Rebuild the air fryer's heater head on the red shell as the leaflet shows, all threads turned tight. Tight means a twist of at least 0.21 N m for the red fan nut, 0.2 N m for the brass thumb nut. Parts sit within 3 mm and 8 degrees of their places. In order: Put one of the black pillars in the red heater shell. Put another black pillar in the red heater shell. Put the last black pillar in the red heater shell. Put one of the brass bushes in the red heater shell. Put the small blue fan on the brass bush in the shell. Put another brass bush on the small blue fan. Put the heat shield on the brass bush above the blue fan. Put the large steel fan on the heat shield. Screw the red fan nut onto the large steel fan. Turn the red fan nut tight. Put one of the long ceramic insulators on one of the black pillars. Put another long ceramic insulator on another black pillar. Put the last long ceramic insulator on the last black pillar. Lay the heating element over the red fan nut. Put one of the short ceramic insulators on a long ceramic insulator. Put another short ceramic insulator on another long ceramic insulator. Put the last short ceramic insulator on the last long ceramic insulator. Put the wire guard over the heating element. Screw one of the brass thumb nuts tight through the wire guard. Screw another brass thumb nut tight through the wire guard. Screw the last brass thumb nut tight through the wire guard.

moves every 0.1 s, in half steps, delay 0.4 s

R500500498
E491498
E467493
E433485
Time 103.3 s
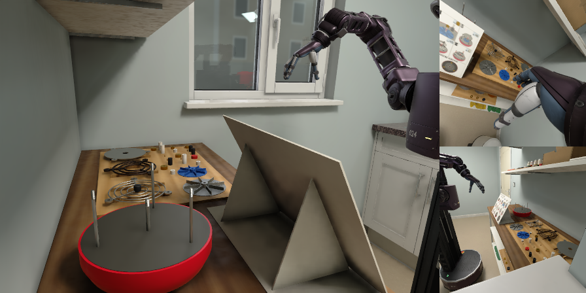C515 R564504494500600500400500497080t513490603i518589604m503590605r489590602l476588586e639461539

E399477
E374471
E362468
E367470
E387474
E420482
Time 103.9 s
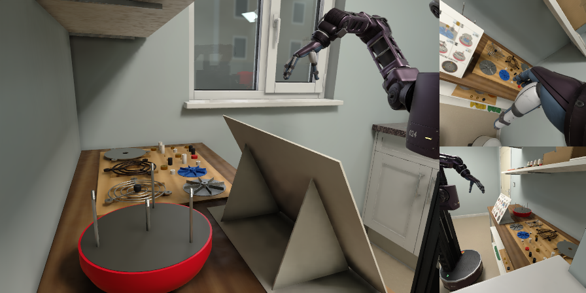C515 R564504494500600500400500497080t513490603i518589604m503590605r489590602l476588586e639461540

hold
hold
hold
hold
hold
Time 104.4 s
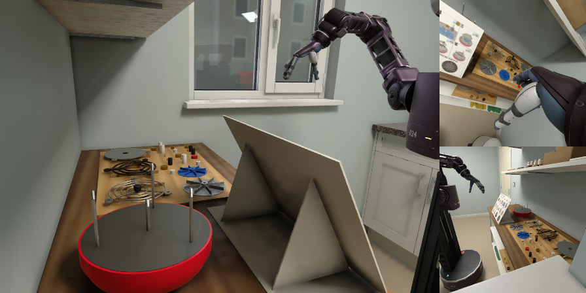C515 R564504494500600500400500497080t513490603i518589604m503590605r489590602l476588586e639461540

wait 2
Rm500499500
Ri498500500m500487500r500493501l500499501
Ri497500500m500460488r500468497l501483506
Ri496500500m501454471r501447475l505456499
Ri497500500m502465461r502455458l506448476
Rm502485470r501478462l504466460
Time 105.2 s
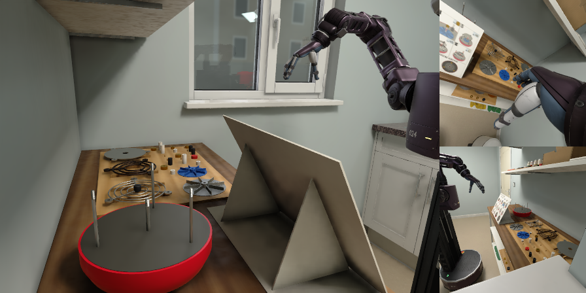C515 R564504494500600500400500497080t513490603i518589604m503589605r489590602l476588586e639461540

Rl501489469
Rm500499495l500501486
Rr501500498l500500496
R502504496m500500499r500500498l500500497
R502516496r500500496e502518501
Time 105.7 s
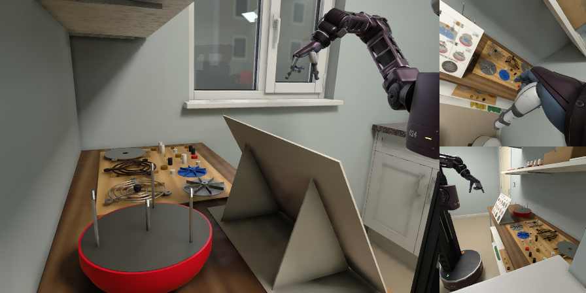C515 R564504494500600500400500497061t513490603i513589604m505537565r491533562l482532559e639461540

R499534497e502536501
R499544497r500500499e500550500
R499540497e500544500
R501526498e501530503
Rr500501500
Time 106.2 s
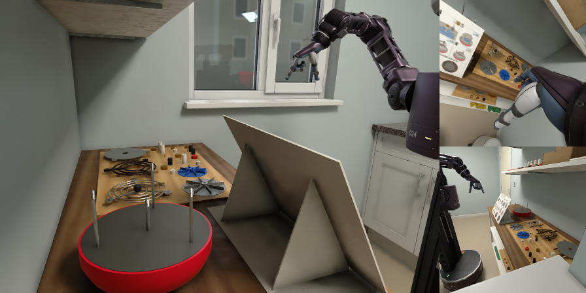C515 R565507494500600500400500497061t513489603i513589604m505536562r491533556l482533550e639464539

hold
hold
R493510508497506501500t500512501i500489501
R485526524494514503500
R471552544489520503500t500514501i500486501
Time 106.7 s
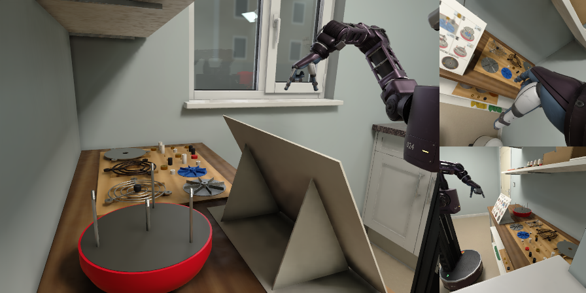C515 R564513494500600500400500497061t513489603i513589604m505536562r492534556l482533550e639470540

R462572561486524504500t500512500i500487500
R454584571486526504500t500502500i500497500r500500499
R452588572485528506500t500507500i500493500m500500499r500500498l501500499
R451588573485528506500t500503500i500497500m500501500r500499500l501500500
R451586573485528506500t500503500m500500501
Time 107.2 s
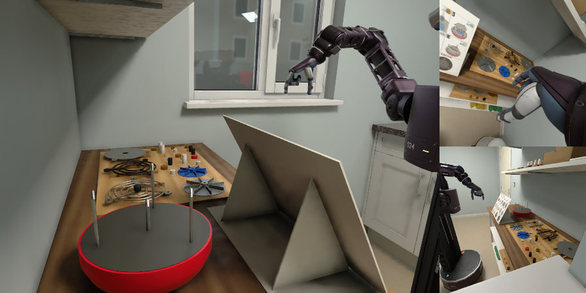C515 R561520500498600495400498507039t513503605i513575605m505536562r492534556l482533550e638475544

R450586578486528504500t500502500m500500501r500500501
R452582579488526505500t500503500i500495500m500500499r500501500
R454584580488526505500t500502500i499500500m500500499
R456582581488526505500t500504499i500496499r500500499
R458584580488524505500t500500499i500502500r500499500
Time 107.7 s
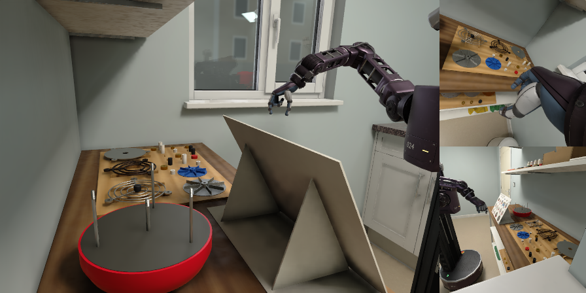C515 R549541518492598483404497529029t513510605i513567605m505537563r492533556l482533550e632487552

R460584581490522506500t500499500i500502500m500500501
R461586579490520506500
R465584577491520504500
R472570560491520504500r500501500
R481552542494516503500
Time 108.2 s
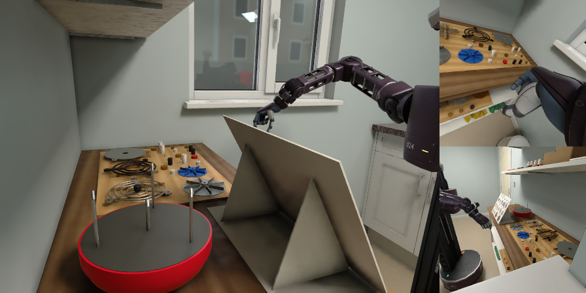C515 R538561537484596475413499548025t513513604i513565605m505537562r492533556l482533550e626500556

R491526520496510503500
R496510507
hold
hold
hold
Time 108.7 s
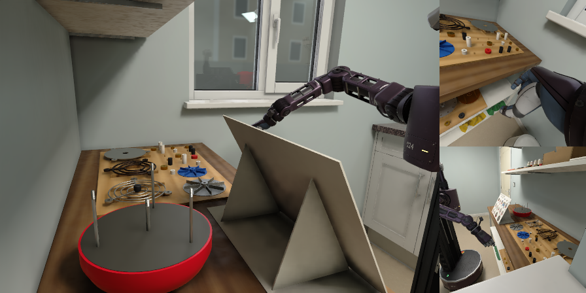C515 R531579552478593470421501561027t513512605i513567605m505537563r492534556l482533550e619507555

hold
R502498496
R503496495
hold
hold
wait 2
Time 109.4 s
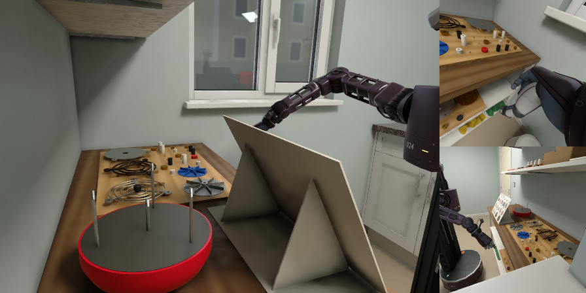C515 R530579553477593470421500562027t513512605i513567605m505537563r492534556l482533550e619507555

B506496506
B516490516
B529482528
B540477538
R491504499500500500500 B549472547
B555469552
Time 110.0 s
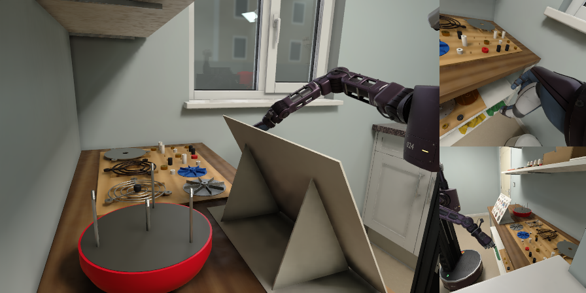C515 R529578552477593470421500561027t513512605i513567605m505537563r492534556l482533550e614507556

B557467555
R502498497 B558467555
B555469553
B549472547
B540477539
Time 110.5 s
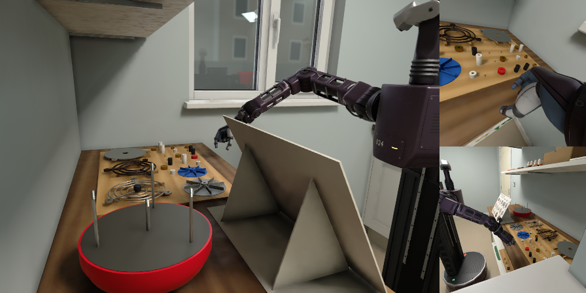C515 R490579541482593467412500548027t513512605i513567605m505537563r492534556l482533550e572508558

B529483528
B517490517
hold
hold
hold
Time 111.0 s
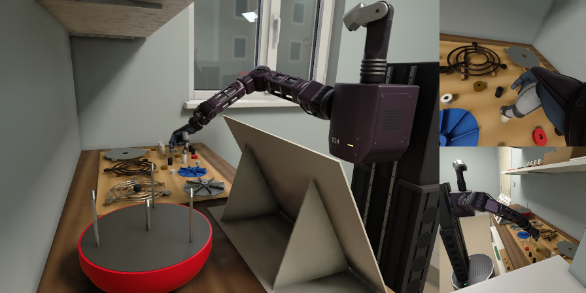C515 R450580523488593465406500533027t513512605i513567605m505537563r492534556l482533550e532507554

hold
hold
hold
hold
hold
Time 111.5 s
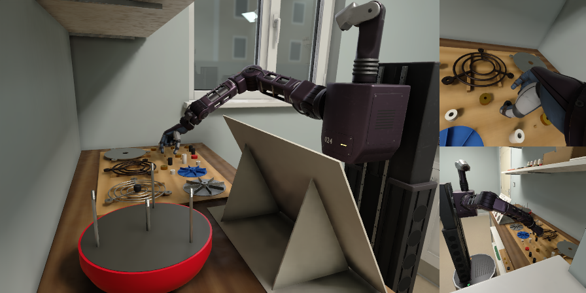C515 R448579520488593464405500531027t513512605i513567605m505537563r492534556l482533550e529508553

R507512502t500505500i500495500
R510526505
R510538505t500505500i500495500
R507536502t500504500i500495500
R503530500t500504500i500495500
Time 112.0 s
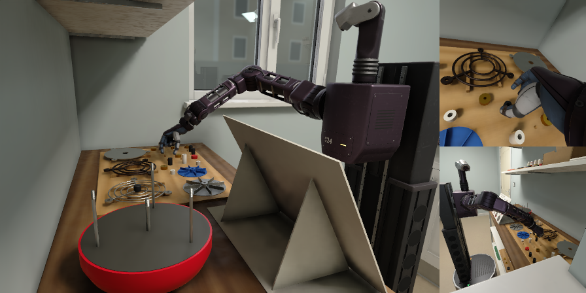C515 R447579520488593464405500531027t513512605i513566605m505537563r492534556l482533550e529508553

R503522500t500504500i500495500
R502512499t500505500i500495500
Rt500505500i500495500
Rt500505500i500495500
Rt499505500i500495500
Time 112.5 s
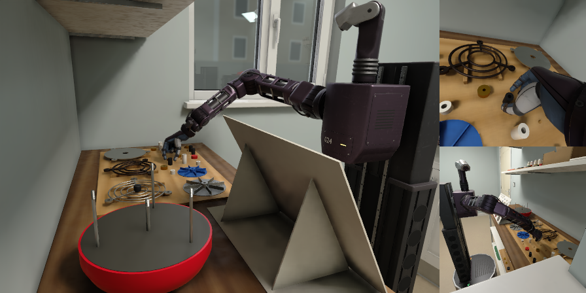C515 R448587522488593464405500531016t513519605i513558605m505537563r492534556l482533550e528512554

Rt499503500i500495500
Rt500503499i500496499m500500499
Rt501508497i501492497m500500498r500500498l500500499
R503494497t502513496i502489496m500500497l500500498
R503486497i502489496r500500497
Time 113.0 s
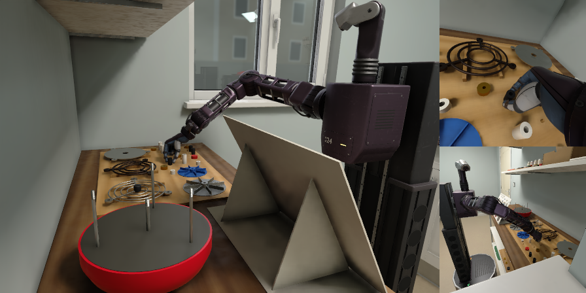C515 R448588522488593464405500531007t513525605i513552606m505537563r492534556l482533550e528513554

R502472499t501513496i502488496m500500497l501500498
R500460500500502500500r500500498l501500498
R490444504500508500500m500500497r500500498
R477430513500518500500r500500498l500500498
R463416519500526500500
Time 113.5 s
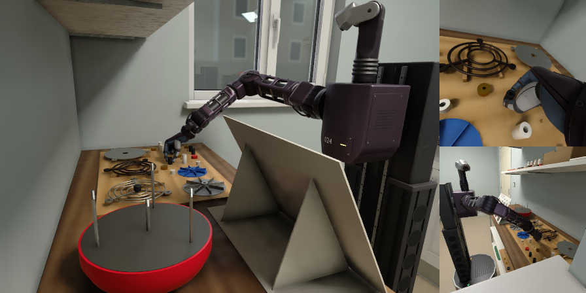C515 R448587522488593464405500531005t513526604i513551605m505537560r492534553l482533548e529511554

R458412521500532500500m500500498r500500498l500500498
R456408520500534500500
R458406516500536500500m500500498r500500498l500501498
R463404509500536500500
R464404505501536502500m500500498r500501499
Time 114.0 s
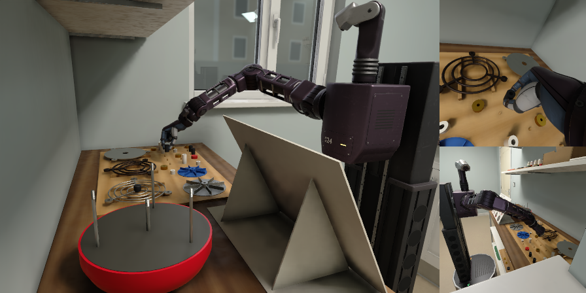C515 R443571525484593466410500543005t513526604i513551605m505537557r492534551l482533546e529503552

R469418501503532500500
R477444499503524500500
R487472498501516502500m500501499r499501499l500501499
hold
hold
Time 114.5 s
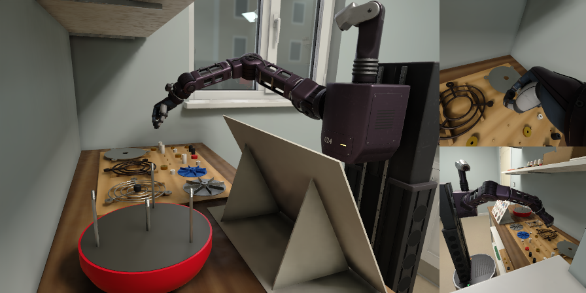C515 R433548528474593472427500568005t513526604i513551605m506537554r492534548l482534544e525494541

hold
R503498497
hold
hold
hold
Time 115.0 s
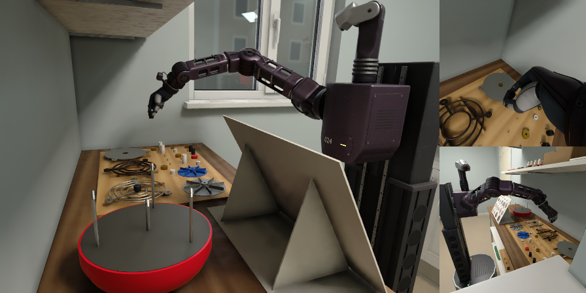C515 R430543528472593475434500575005t513526604i513551605m506538553r491535547l482535543e524492538

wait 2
B500502504
B501506516
B501512534
B502517551
B502522564
B503525570
B502525570
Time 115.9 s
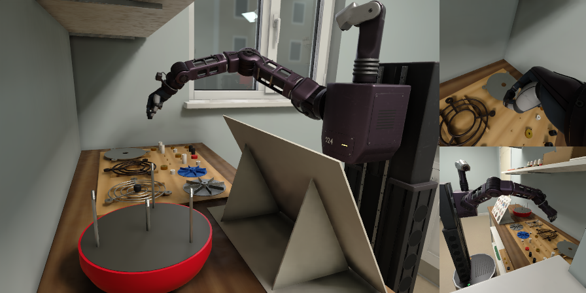C515 R428543519473592474430500572005t513526604i513551605m506538553r491535547l482535543e521492532

B502522564
B501518554
B501513539
R503498503 B501507520
B502504511
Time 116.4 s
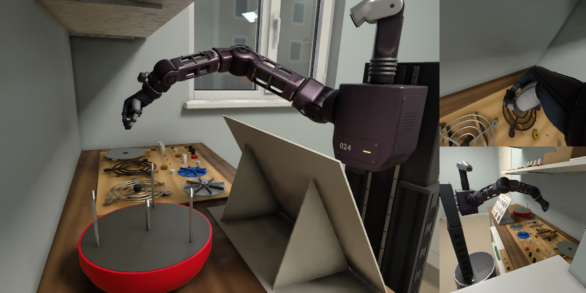C515 R426543458480593468414499552005t513526604i513551605m506538553r491535547l482535543e513492498

B503506519
B506511536
B508516553
R505496490502500499500 B510520564
B510522571
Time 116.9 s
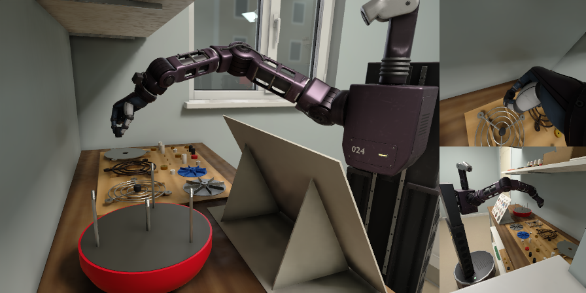C515 R428543442483593466411500546005t513526604i513551605m506538553r491535547l482535543e511492484

B510522569
B509520563
B508517552
B506511536
B503505518
